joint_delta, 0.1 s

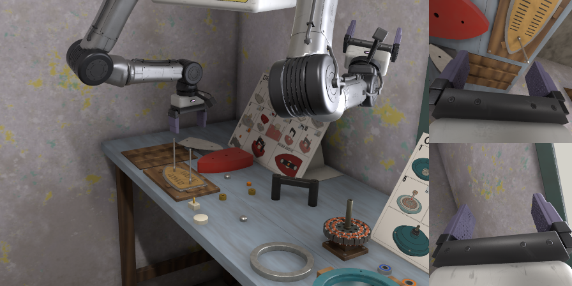R joints -51 16 4 134 9 46 15, 229 -275 514, 77 17 62, 30 -95 -12, 94. L joints -27 23 -7 114 17 -83 91, 221 298 167, 0 -1 -100, -97 24 0, 94. Torso joints 653. Base. Camera -1003 -757 696, 74 58 -34, 62 -79 1

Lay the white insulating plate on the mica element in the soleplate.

L577493524410524501497500
